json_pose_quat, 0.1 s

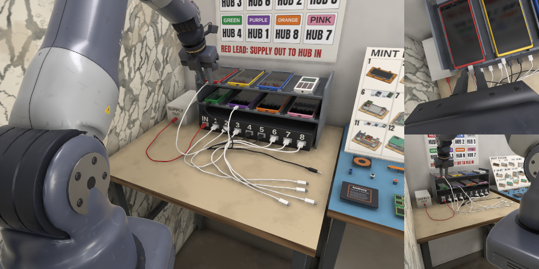R 694 -136 194, 38 -18 -91, -42 -91 0, 20. Base. Camera -161 -203 471, 87 10 -49, 7 -100 -7
{"arm": {"position": [0.694, -0.136, 0.194], "rotation": [0.048, 0.954, -0.211, 0.209], "gripper": 0.020}, "base": [0.000, 0.000, 0.000]}

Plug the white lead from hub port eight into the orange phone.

{"arm": {"position": [0.691, -0.135, 0.195], "rotation": [0.049, 0.953, -0.213, 0.208], "gripper": 0.026}}
